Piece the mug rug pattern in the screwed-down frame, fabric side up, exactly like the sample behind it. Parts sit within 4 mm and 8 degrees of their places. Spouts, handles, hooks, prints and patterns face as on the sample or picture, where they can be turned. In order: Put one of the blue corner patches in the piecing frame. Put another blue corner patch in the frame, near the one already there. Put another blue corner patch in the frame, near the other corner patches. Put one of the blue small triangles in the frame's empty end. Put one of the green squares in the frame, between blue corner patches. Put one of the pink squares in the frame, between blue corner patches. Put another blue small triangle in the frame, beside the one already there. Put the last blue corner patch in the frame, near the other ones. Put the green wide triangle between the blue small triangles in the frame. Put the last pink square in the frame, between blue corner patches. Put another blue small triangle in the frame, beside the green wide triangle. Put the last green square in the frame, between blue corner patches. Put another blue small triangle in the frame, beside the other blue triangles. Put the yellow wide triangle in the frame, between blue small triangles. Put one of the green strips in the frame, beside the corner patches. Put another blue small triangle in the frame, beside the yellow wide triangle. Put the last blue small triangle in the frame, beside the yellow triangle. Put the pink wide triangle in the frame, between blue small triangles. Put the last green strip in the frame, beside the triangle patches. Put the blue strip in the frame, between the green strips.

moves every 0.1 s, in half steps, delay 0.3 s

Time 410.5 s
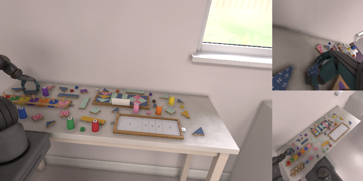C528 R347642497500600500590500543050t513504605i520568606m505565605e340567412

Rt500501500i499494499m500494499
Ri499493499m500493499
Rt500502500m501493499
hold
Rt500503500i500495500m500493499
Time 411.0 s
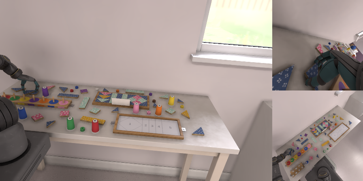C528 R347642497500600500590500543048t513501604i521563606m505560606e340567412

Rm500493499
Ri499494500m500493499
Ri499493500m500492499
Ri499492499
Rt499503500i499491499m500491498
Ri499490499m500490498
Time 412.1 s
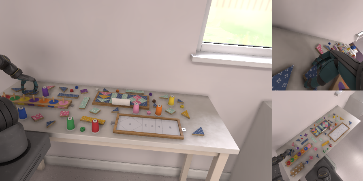C528 R347642497500600500590500543043t513497604i522553607m505552608e340567412

hold
hold
hold
hold
R503474503
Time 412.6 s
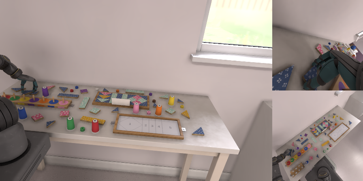C528 R347642497500600500590500543043t513494604i522550607m505550607e340567412

R505454509500496500500
R515452535500486500500
R525474561498474501500
R531496574498470501500
R528508567500472500500
R517510541500482500500
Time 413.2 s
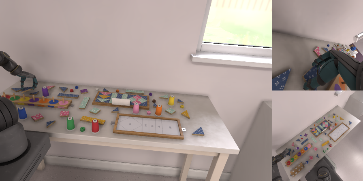C528 R347637499500600500589500546043t513494604i522550607m505550607e342565412

hold
hold
R502498499
hold
R502500499
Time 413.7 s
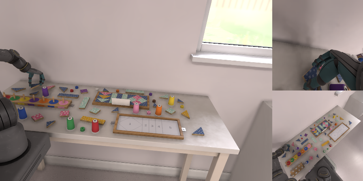C528 R352637511501600498580501560043t513494604i522550607m505550607e346568420

R502512499
R502522499
R502528499
R502524501
R502516499
R502508499i498496498
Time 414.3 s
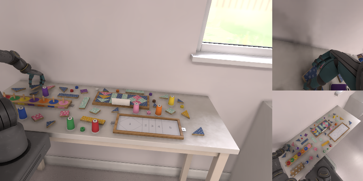C528 R352639511501600499580500560043t513494604i522550607m505550607e346569420

Rt500506501i499504500m501504500
Rt500503501i500520501m501519500
Rt499501500i499531499m500528499
Rt499498501i498529498m500525499
Rm499524496
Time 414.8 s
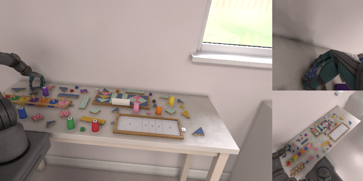C528 R352642511500600499580500560044t513494604i522551606m505551607e345570420

Ri499506499m500511498
Rm500504499
Rm500498501
hold
Rm500499500
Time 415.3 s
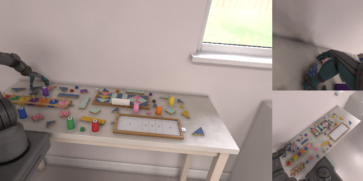C528 R352642511500600499580500560078t512494605i520584605m505586605e345570420

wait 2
R501474502
R501450502500496500500t501502500i500498500m500497500
R500430500501488502500t501508500i500492500m500491500
R499432498501478502500t500511500i500489500m500488500
R499452496500468500500t500510499i500490499m500488500
R499476498500460500500t500509499i500496499m500495500
R499494496500456500500t500504500i500496500m500496500
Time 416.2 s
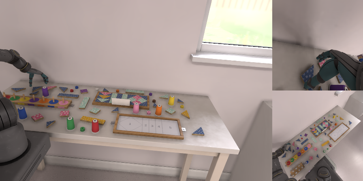C528 R352636511500600499578501562071t513497605i520581606m505581605e346567419

R499498498500456500500i500498500m500499500
R497500497500456500500t500502500i500497500m500497500
R498500499500456500500i500499500m500499500
R497500497500454500500t500503500i500499500m500499500
R499498498501454502500t499500500
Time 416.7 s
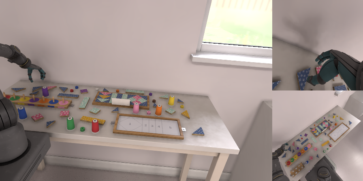C528 R351630511500600499557501582049t513509605i520570605m505570605e351558414

R499498496501456502500t500499500
R499498498501456502500t500499500
R497500497500456500500
R499500498500456500500
R499500496500456500500
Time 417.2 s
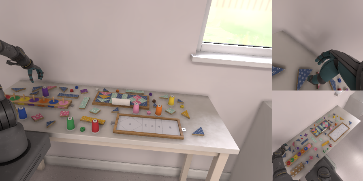C528 R350630510501600499529501596045t513511604i520569605m505569605e358553413

R499498498499456502500
R497498497499454502500
R498498499501454502500
R497498497500454500500
R499500496500456500500
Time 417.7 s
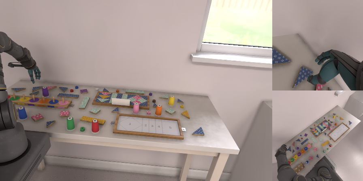C528 R350630509501600500492501600046t513510604i520569605m505568605e369549414

R499500496498456501500
R498500499501454502500
R498498499501454502500
R498500499501454502500
R497498497500456500500
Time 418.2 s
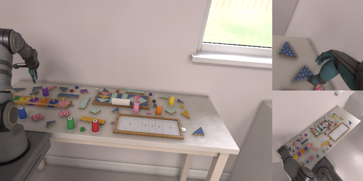C528 R349630509501600500462501593046t513510604i520569605m505568605e380550418

R497500497500456500500
R497498497500456500500
R499500498499454502500
R499510498499454502500
R499520498499456502500
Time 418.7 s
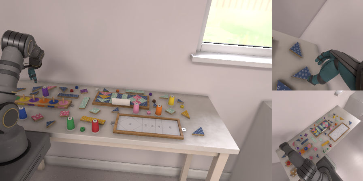C528 R348630508501600500433500574046t513510604i520569605m505568605e389553422

R498528499500464500500
R498528499500474500500
R499522498
hold
hold
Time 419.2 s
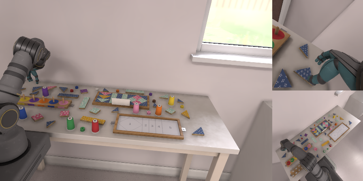C528 R347632508500600500412500547046t513510604i520569605m505568605e394560428

R500498500500500500500
R500498500
R500500500
R504512501
R508524500
R508532500
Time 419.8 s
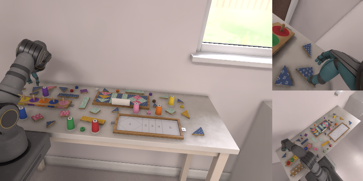C528 R347635508500600500408500540046t513510604i520569605m505568605e395562430

R504532501
R502524499
R500516500
R502506499
hold
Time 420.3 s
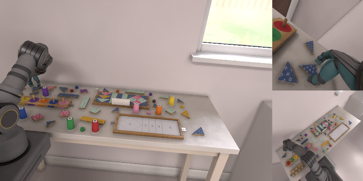C528 R348640508500600500408500540046t513510604i520569605m505568605e396564431

hold
Rt500505500i500495500m500495500
hold
Rt500505500i500495500m500495500
Rt500504500i500495500m500495500
Rt500504500i500495500m500495500
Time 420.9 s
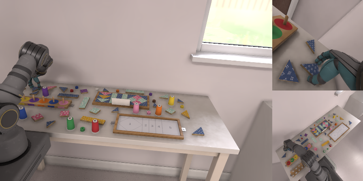C528 R348642508500600500408500540046t513510604i520569605m505568605e396565432

Rt500499500m500495500
R500500500t500502500i500500499m500499500
Ri500501500
hold
Rt500505499i500499500
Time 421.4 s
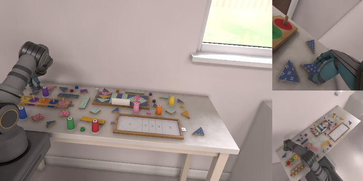C528 R348642508500600500408500540034t513514605i520561605m505560606e396565432

hold
hold
R500474500t500503500m500498499
R502446499
R510416497
R522406489500502500500
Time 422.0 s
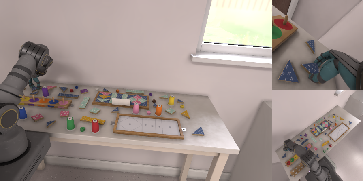C528 R348642508500600500408500540033t513516604i520562605m505562606e396565432

R549414477501504502500
R579436464501508502500
R603464454501510502500
R612484449501510502500
R616496448501510502500
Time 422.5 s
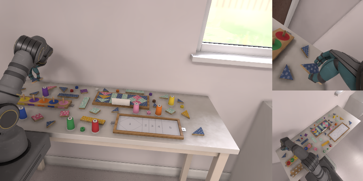C528 R353625505500600500409500541033t513516605i520562605m505561605e396558426

R616500448501510502500
R616500448501510502500
R615500446501510502500
R615500446499510502500
R615500446499510502500
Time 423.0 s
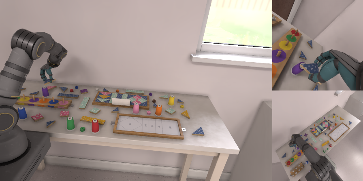C528 R377622494498600502412498548033t513516605i520562605m505561605e405549412

R616500448501512504500
R616500448501512502500
R616500448501510502500
R616500448501510502500
R616500448501510502500
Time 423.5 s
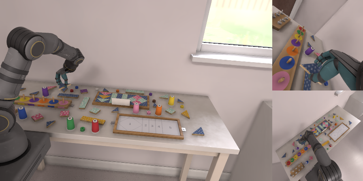C528 R403622482496600503417495555033t513516605i520562605m505561605e409546401

R615500446501510502500
R613500447501510502500
R614500449501510502500
R614500449501510502500
R614500449501510502500
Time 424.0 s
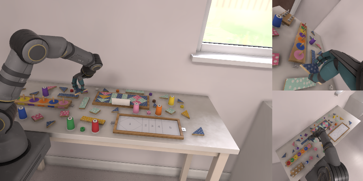C528 R426622472495600504421493561033t513516605i520562605m505561605e414546395

R616500448501512502500
R616500448502512501500
R614500449502510501500
R613502447502510501500
R613514447501510502500
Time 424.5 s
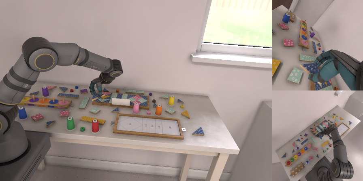C528 R454622459493600506427491568033t513516605i520562605m505561605e423551392

R612530449501512502500
R597554456500510500500
R578568466502508499500
R547564477
R522548491
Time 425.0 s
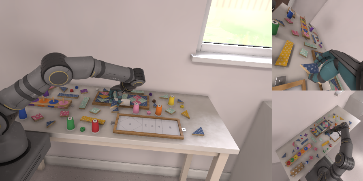C528 R477624449492599507432489573033t513516605i520562605m505561605e435562390

R506526498
R499510502
hold
hold
hold
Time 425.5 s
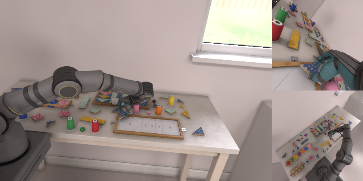C528 R487636444492599509435488575033t513516605i520562605m505561605e442573390

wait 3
R499500502
hold
hold
R498498499498502501500
R499500496498502499500
R499502496
R499506498
R500512500499500498500
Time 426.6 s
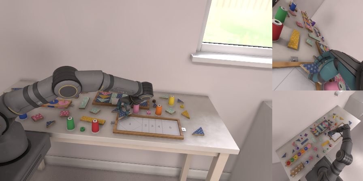C528 R487636444492599508435489575033t513516605i520562605m505561605e442573390

R500516500
R498514501
R498510501
R498506501
Rt501502500m500499500
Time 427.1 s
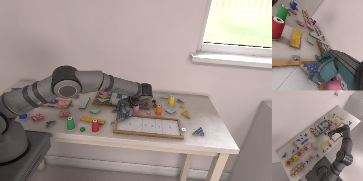C528 R487639443493599507435490576033t513516605i520562605m505561605e442573390

Rt500501500i500499500
Rt500499500i500501500m500501500
Rt500499500i500502500
Rt500498500i500503500m500502500
Rt500497500i500503500m500503500
